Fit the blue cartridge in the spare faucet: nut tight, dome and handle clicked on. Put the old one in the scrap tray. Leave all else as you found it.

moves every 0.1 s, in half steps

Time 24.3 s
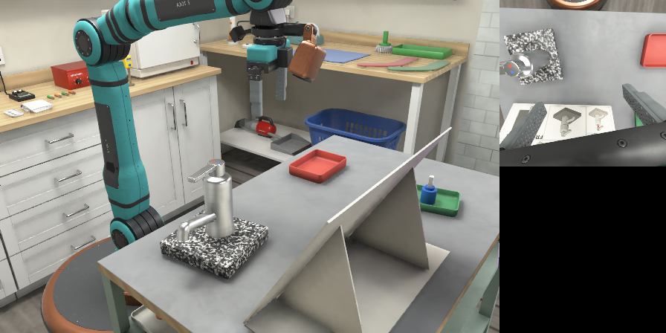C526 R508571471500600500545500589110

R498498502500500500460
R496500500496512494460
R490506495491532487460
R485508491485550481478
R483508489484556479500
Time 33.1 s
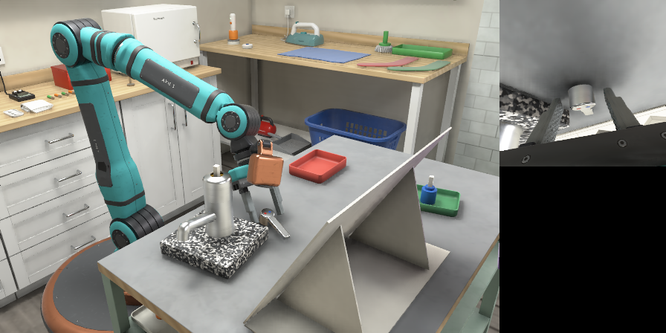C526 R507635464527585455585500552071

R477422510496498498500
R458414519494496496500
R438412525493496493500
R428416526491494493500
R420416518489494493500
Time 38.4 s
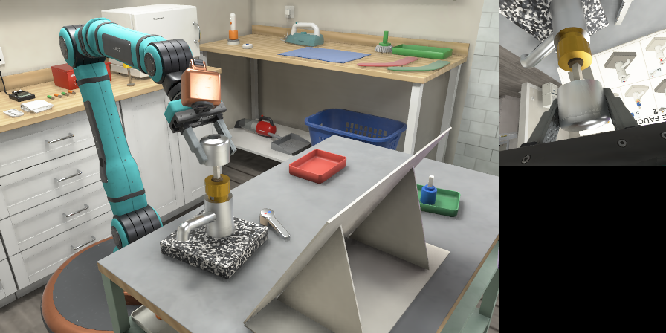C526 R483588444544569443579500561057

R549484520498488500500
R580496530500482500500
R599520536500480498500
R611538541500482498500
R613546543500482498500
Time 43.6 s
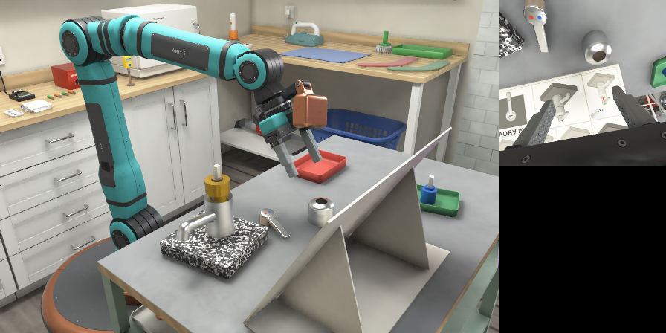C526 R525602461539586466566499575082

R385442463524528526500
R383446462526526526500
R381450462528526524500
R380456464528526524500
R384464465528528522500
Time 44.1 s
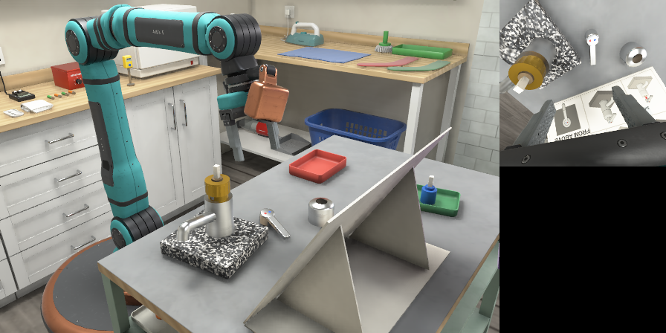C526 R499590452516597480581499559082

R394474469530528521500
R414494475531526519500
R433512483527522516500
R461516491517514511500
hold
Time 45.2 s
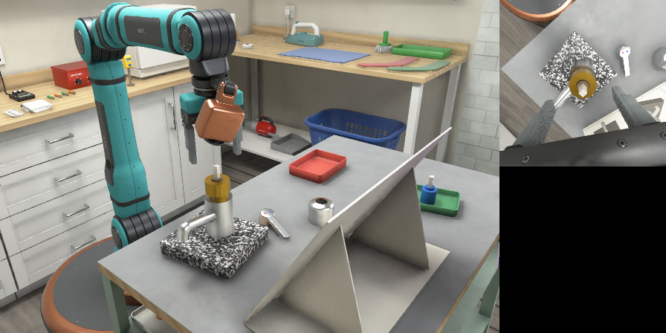C526 R480590447500600500590500543074

R498572502
R500574502
R500564502500500500500
R498548502
R498526502
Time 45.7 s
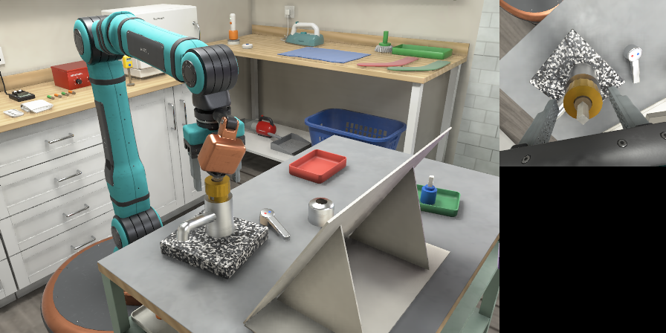C526 R480605447500600500591500543072

hold
hold
hold
R498498502500498500460
R498498502500490500460
R500498502500454500460
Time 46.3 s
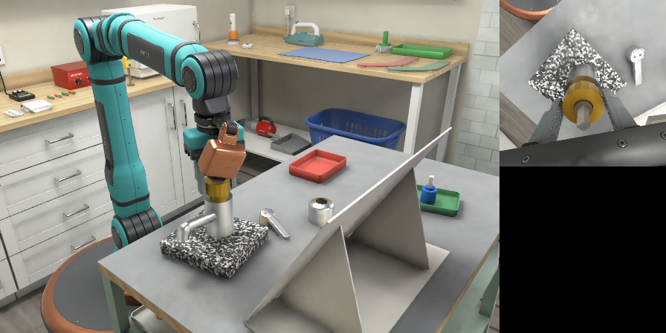C526 R480607447500600500590500544052

R498498502500414500460
R498498502500386500490
R498496502500378500490
R498496502500376500490
R498496502500376500500
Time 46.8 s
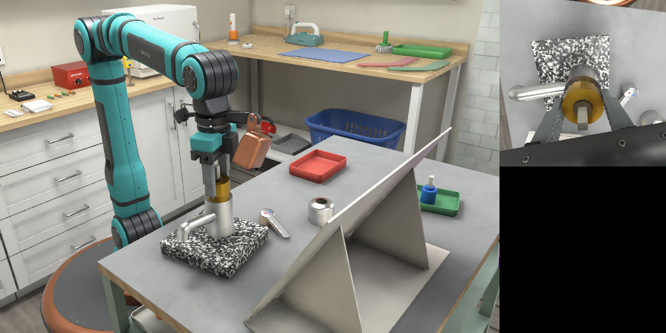C526 R480607447500600500538500592051

R498496502500376500500
R498496500500378500500
R498496500500378500500
R498496500500378500500
R498496502500376500500
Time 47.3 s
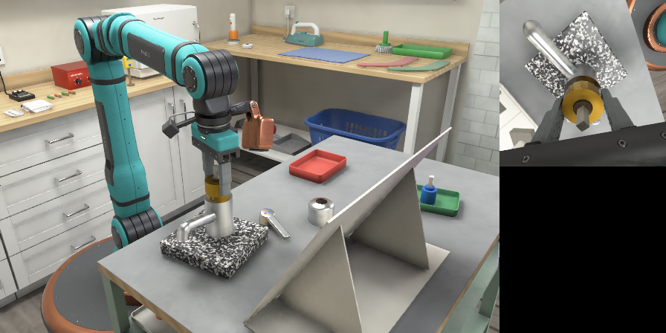C526 R480607447500600500437500577051

R498496502500376500500
R498496502500378500500
R498496500500378500500
R498496500500378500500
R498496500500384500500
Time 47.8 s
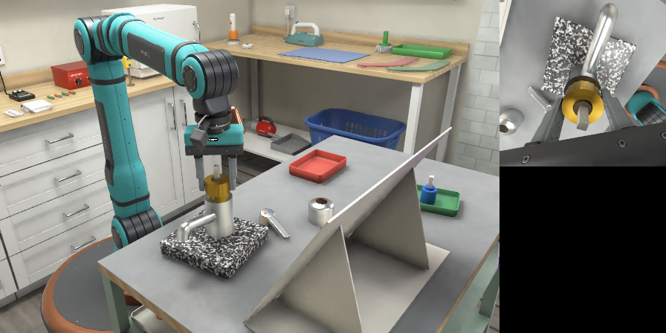C526 R480607447500600500400500490051

R498496500500420500500
hold
hold
hold
R498496500500502500510
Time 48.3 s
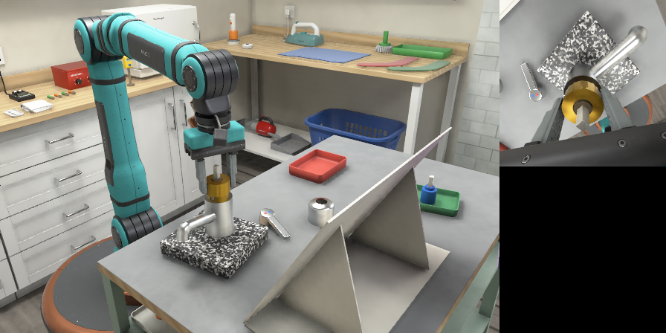C526 R480607447500600500410500456051

R498496500500512500500
R498496502500550500500
R500498502500592500500
R500498502500620500500
R500498502500630500500
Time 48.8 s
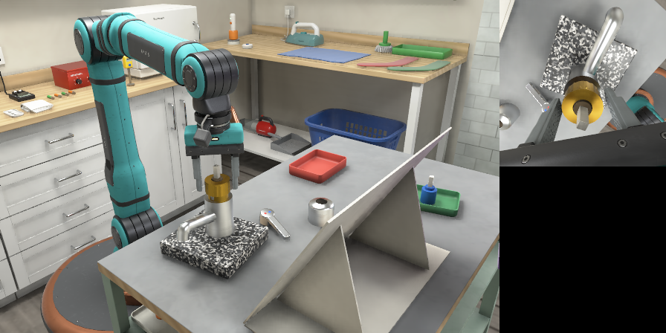C526 R480606447500600500400500492061

R498498502498630500500
R498498502498630500500
R498498502498630500500
R498498502500630498500
R498498502500630498500
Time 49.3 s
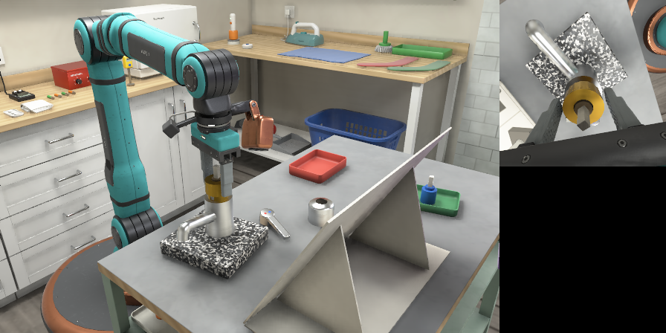C526 R480606447500600500451500587061

R498498502500630500500
R500498502500630500500
R500498502498630500500
R500498504498630500500
R498498504498630500500
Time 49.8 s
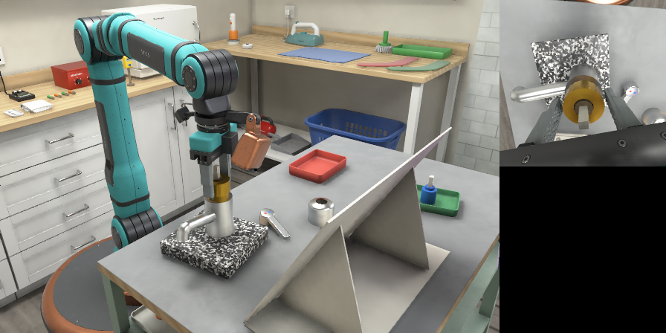C526 R480607447500600500551500586061

R498498502500630500500
R498498502500630500500
R500498502500630500500
R500498502500630500500
R500498502500630500500
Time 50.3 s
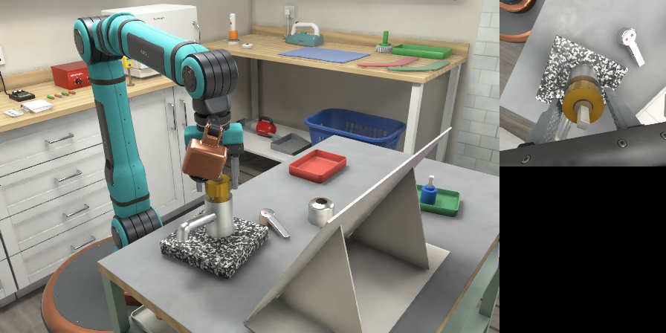C526 R480607447500600500600500500061

R498498502500630500500
R498498502500630500500
R498498502500630502500
R500498502500630502500
R500498502500630500500
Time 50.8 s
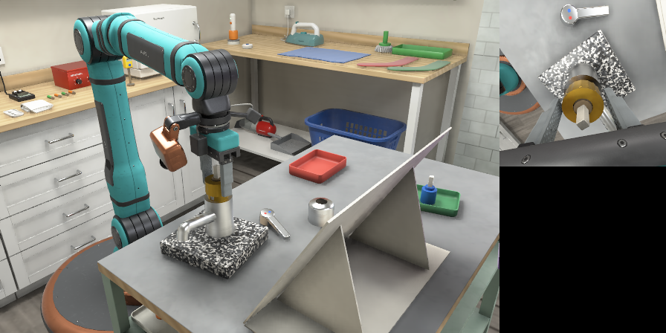C526 R480607447500600500551500414061

R500498502500630500500
R498498502500630500500
R500498502500630500500
R498498502500622500500
R498498502500584500500
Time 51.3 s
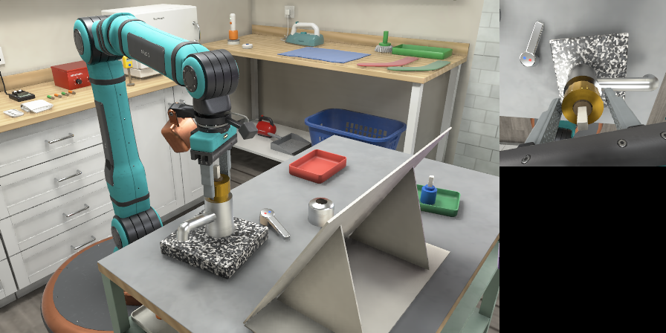C526 R480607447500600500461499408061

hold
hold
hold
hold
R500498502500498498460
R500498502500490498460
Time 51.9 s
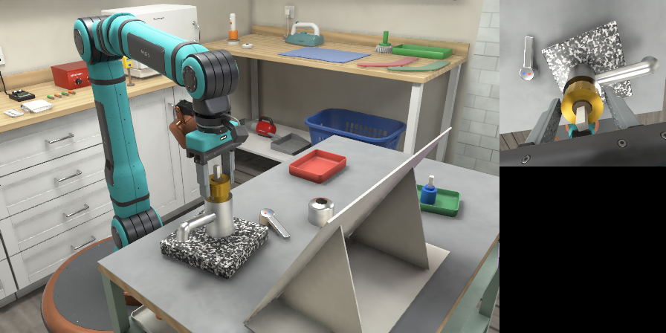C526 R480607447500600500438500421058

R498498502500452500460
R498498502500408500490
R498496502500378500490
R498496502500370500490
R498496502500370500500
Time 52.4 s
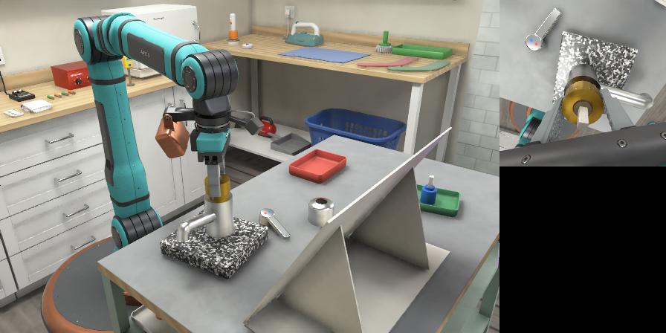C526 R481607447500600500491500400051

R498496502500370500500
R498496502500370500500
R498496500500370500500
R498496500500370500500
R498496500500370500500
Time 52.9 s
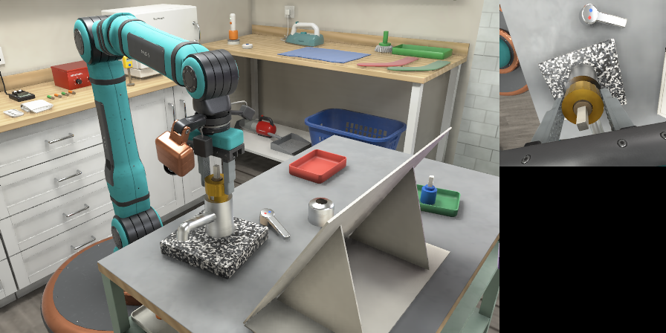C526 R480607447500600500587500450051

R498496500500370500500
R498496500498370500500
R498496500500370500500
R498496500500370498500
R498496500500370498500
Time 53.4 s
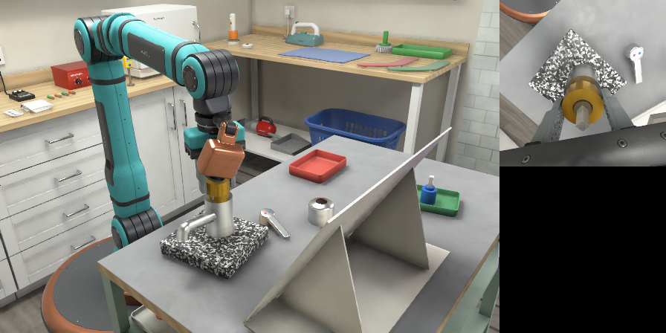C526 R480607447500600500587500549051

R498496500500370498500
R498496502500370498500
R498496502500370498500
R498496502500368498500
R498496500500368500500
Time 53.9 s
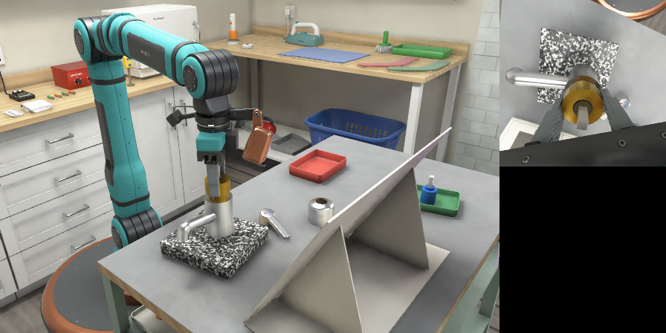C526 R480607447500600500501500600051

R498496500500370500500
R498496500500370500500
R498496502500370500500
R498494502500370500500
R498494502500370500500
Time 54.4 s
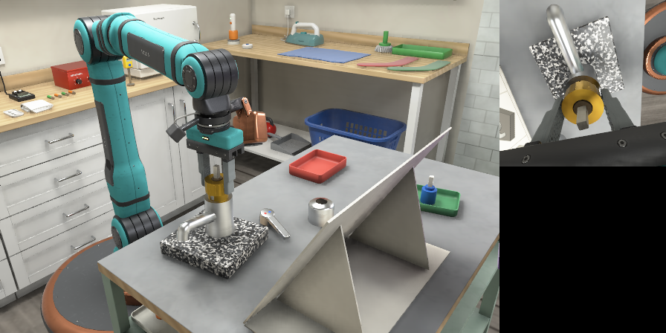C526 R480606447500600500414500552051

R498494502500370500500
R498494502500370500500
R498494502500378500500
R498494502500416500500
R498494502500460500500
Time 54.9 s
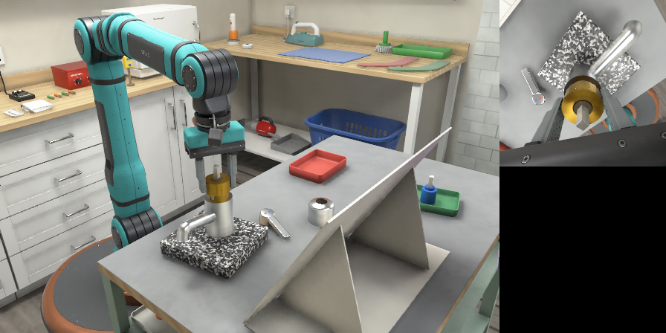C526 R480606447500600500408500460051

hold
hold
hold
R498498502500500500500
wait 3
R498496502500502500510
R498496502500512500500
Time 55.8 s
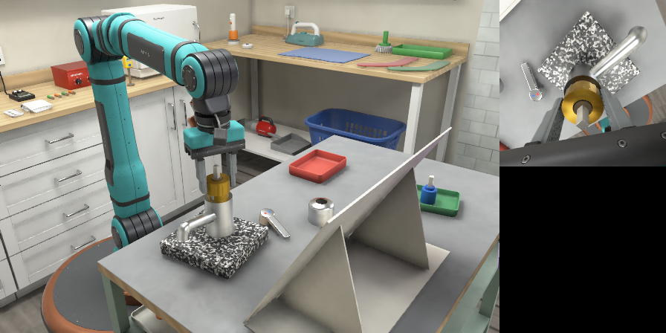C526 R480606447500600500410500456051

R498496502500550500500
R500498500500592500500
R500498500500620500500
R500498502500630500500
R498498502500630500500
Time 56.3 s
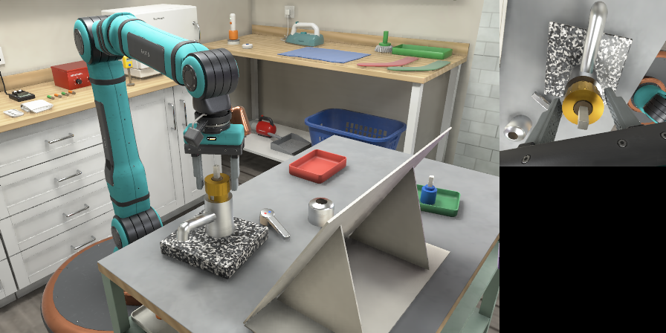C526 R480606447500600500403500523061

R498498502500630500500
R498498502500630500500
R498498502498630500500
R498498502498630500500
R500498502498630500500
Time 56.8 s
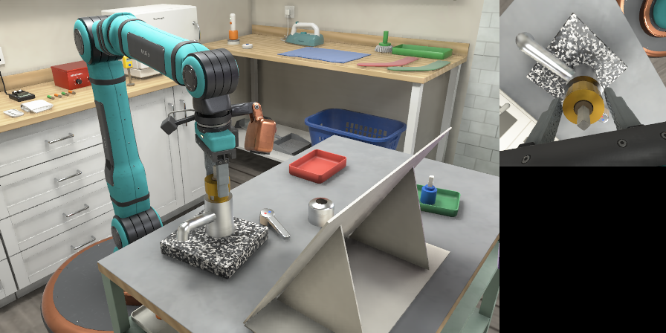C526 R480606447500600500470500595061

R500498502500630498500
R500498502500630498500
R498498504500630500500
R498498504500630500500
R498498502500630500500
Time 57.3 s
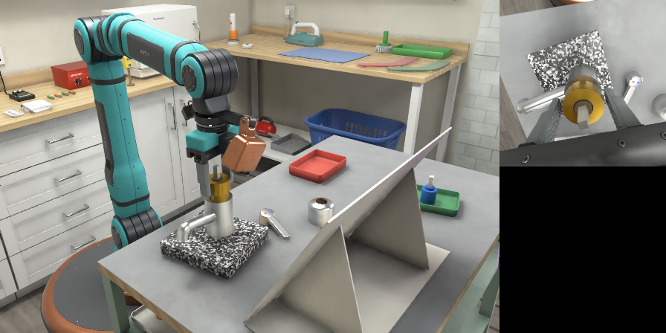C526 R480606447500600501567500574061

R498498502498630500500
R500498502500630502500
R500498502500630502500
R500498502500630500500
R498498502500630500500
